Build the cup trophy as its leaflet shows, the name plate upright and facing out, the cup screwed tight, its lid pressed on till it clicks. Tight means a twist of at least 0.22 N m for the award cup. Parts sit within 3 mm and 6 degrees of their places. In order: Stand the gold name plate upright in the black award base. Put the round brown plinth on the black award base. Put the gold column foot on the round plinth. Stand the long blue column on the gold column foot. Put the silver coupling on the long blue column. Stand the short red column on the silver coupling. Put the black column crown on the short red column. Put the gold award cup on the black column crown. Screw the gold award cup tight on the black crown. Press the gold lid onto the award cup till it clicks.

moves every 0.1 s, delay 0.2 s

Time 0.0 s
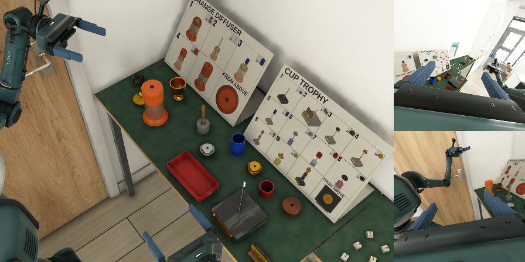C553 R486732362442507581581505558110e474777281 L437697467593507464465488407110e358759465

hold
L504508499501499502500
L510520498503496505500
L516533497504494508500
L520543496505492511500
L522549496505492512500
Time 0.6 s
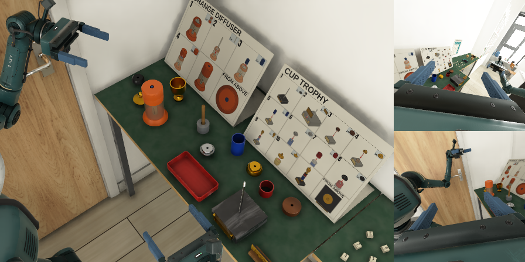C553 R486732362442507581581505558110e474777281 L441704466594515469471489405110e356761464

L521551496505492511500e494515492
L519552496504493510500e496516491
L518553496503493510500e496514491
L517552497503493510500e496513492
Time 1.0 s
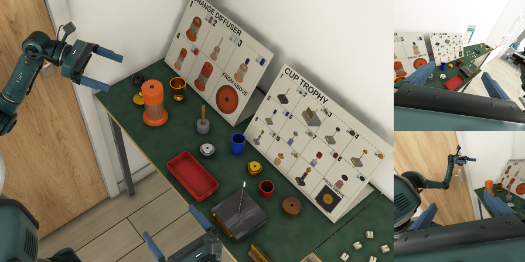C553 R486732362442507581581505558110e474777281 L450726464593532482483493402110e353767461

L516551497503493510500e498512491
L515552497502494510500e500513490
L514552496502494509500
L514552497502494509500
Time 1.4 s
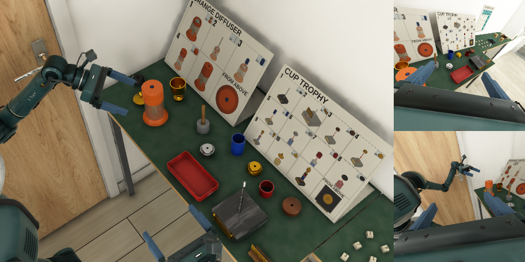C553 R486732362442507581582505558110e474776281 L457749463588546492494495400110e352772457

L514552497502494509500
L513552497501494508500
L512553497501495508500
L512552497501495508500
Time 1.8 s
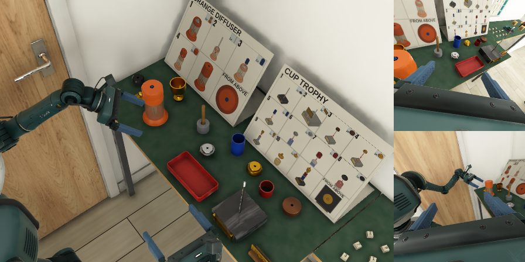C553 R486732362442507581582505558110e474777281 L463771461582557501503497400110e353778452

L512551497501495508500
L510546497500495507500
L508536498500496505500
L505523499500498503500
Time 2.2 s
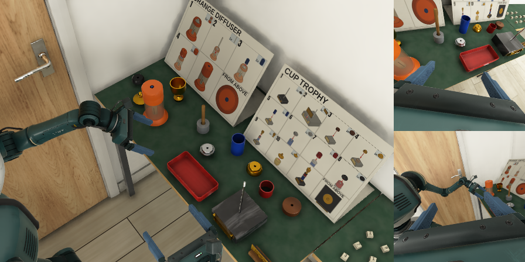C553 R486732362442507581582505558110e474777281 L468793460575566508511499401110e357783447

hold
hold
hold
hold
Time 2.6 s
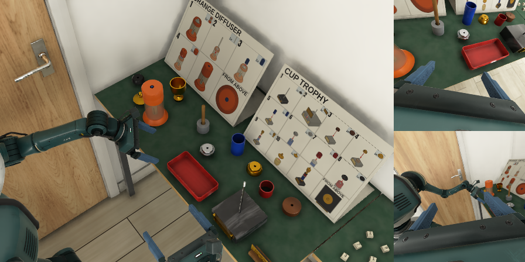C553 R486732362442507581581505558110e474777281 L469799459573568509512500401110e358784445

L500500500
B501498501
B502495502
B504491504
L500500500 B505487506
B507483507
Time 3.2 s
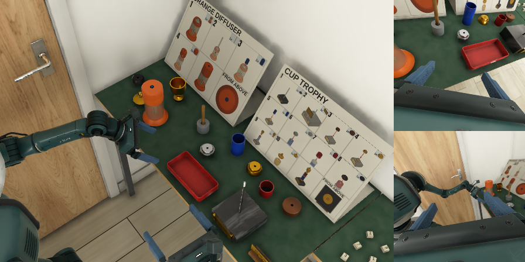C553 R487732362442507581581505558110e476777280 L470799459573568509513500401110e359784444

B508480508
B510477509
B511474511
B512472512
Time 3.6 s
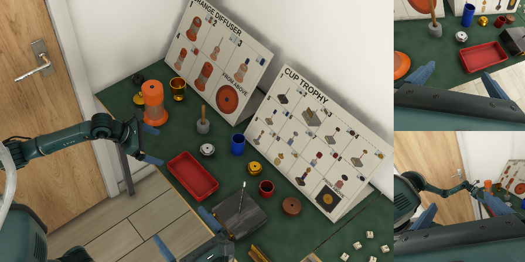C553 R493732360440507580580505560110e485777278 L474799457573568511515500401110e364784439

B513470513
B514468514
B514465515
B515463515
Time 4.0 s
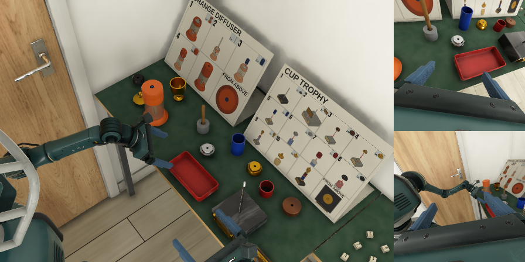C553 R505732358437507577578505563110e500777276 L482799454572568513519500402110e373784432

B516462516
B517462516
B516462517
B516462517
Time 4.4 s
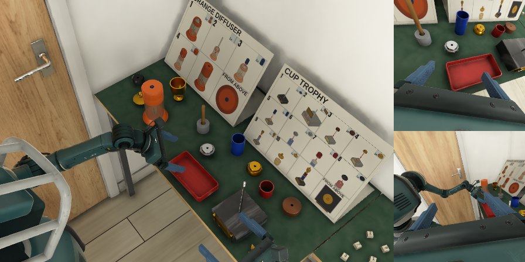C553 R519732356433507574575505566110e518777273 L491799450571568517523500403110e384784423

B517461517
B517462516
B516463515
B515464515
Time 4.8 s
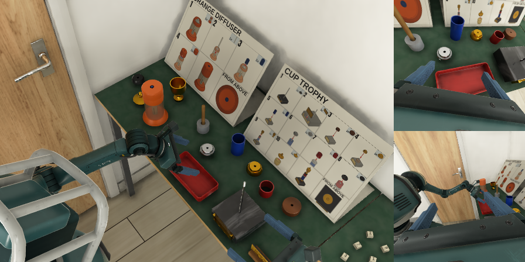C553 R534732354430507571571505570110e538777272 L502799447571568521528500404110e396784414

B514466515
B514467514
B513470513
B512472512
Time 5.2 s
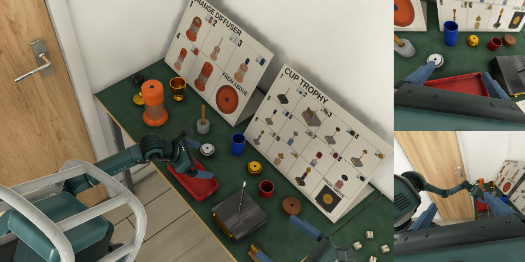C553 R548732353427507568568505573110e555777271 L511799445569568524533500405110e407784407

B510475511
B509477509
B508480508
B507484507
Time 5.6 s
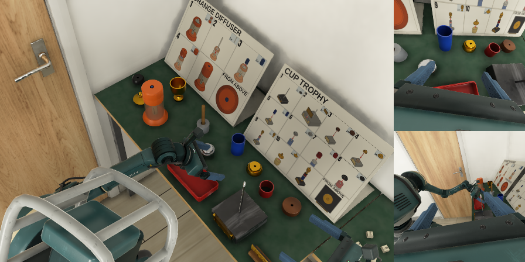C553 R558732353424507565565505576110e568777271 L519799443569568526536500407110e415784402

B506487506
B504491504
B502495502
hold
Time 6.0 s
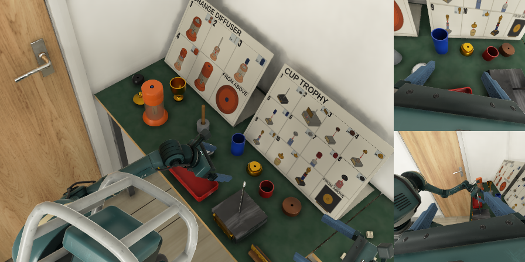C553 R564732353423507563564505577110e574777271 L523799443568568527538500407110e420784400

hold
hold
hold
R498513502498501497460
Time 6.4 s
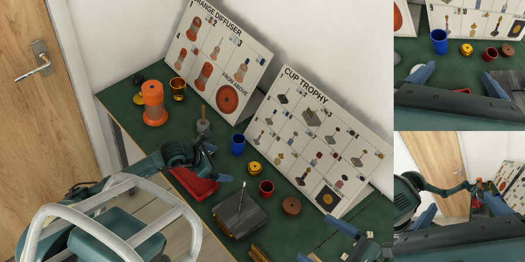C553 R565732353423507563564505577110e575777271 L523799442568568528538500407110e420784400

R495527505495502493460
R493538508493503491460
R492545510491504489460
R491551511490504488460
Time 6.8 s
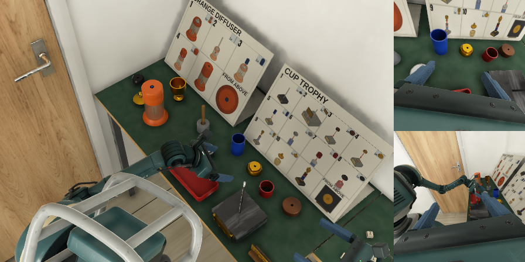C553 R563742355426517565566504575091e573778268 L524799442568568528538500407110e420784399

R491552510490504487460
R492552509489504487460
R492552509489504488464e495504494
R492552510489505488500e494505497
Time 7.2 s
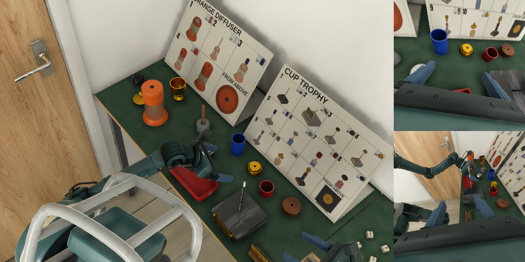C553 R559764359435540564571502570055e571779263 L524799442568568528538500407110e420784399

R491551510489505488500e495504499
R492550508488504488500e496504501
R493547507489504489500
R494539507491503491500
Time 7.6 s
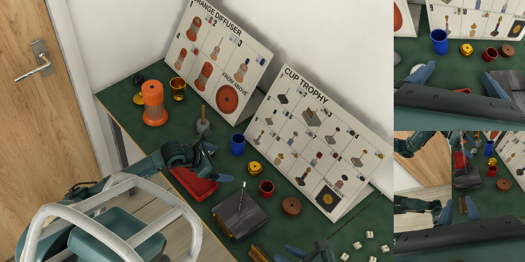C553 R555787363448561559575501566028e569781263 L524799442568568528538500407110e420784400

R495529505493502493500
R498515503
R500505500499501499500
hold
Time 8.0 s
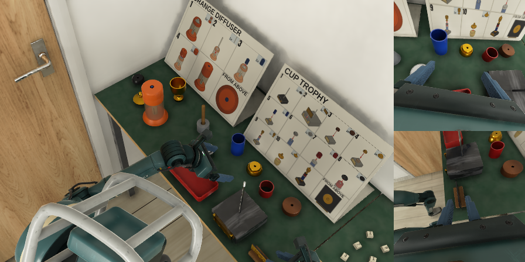C553 R553799366456572554578500563028e568782265 L524799442568568528538500407110e420784400

hold
R494502505
R489504509
R487508512
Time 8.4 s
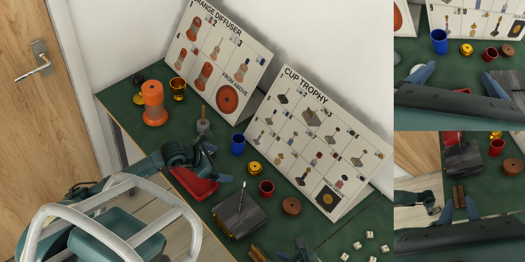C553 R553800366457572554578500563028e567783265 L524799442568568528538500407110e420784399

R487511512
R490512511
R492511509
R495507506
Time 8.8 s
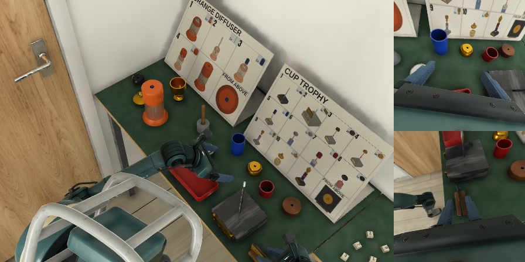C553 R547804371456572554578500563028e565786270 L524799442568568528538500407110e420784400

hold
R501500500
R501500499500501500472
hold
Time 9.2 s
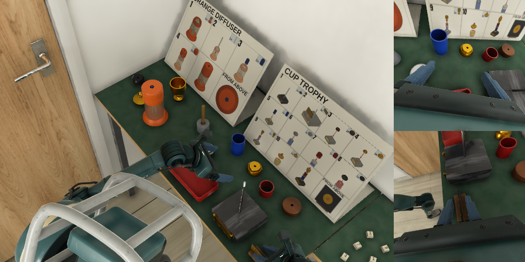C553 R546806373456572554578500563028e564787271 L524799442568568528538500407110e420784400

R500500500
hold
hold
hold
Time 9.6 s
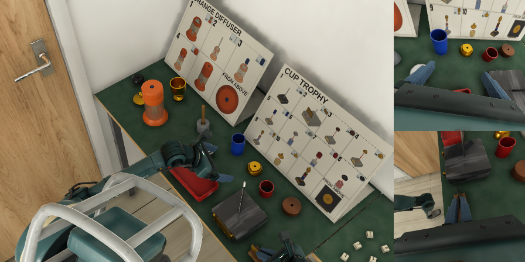C553 R546806372457572555578500562003e564787270 L524799442568568528538500407110e420784399

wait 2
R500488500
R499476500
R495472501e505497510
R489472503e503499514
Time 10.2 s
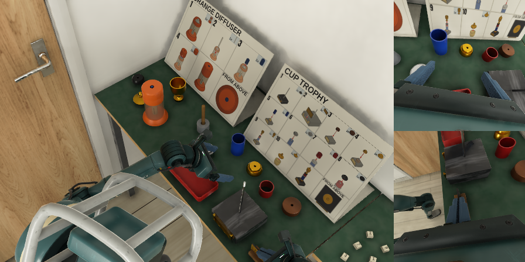C553 R546804373457572555578500562002e565786271 L524799442568568528538500407110e420784399

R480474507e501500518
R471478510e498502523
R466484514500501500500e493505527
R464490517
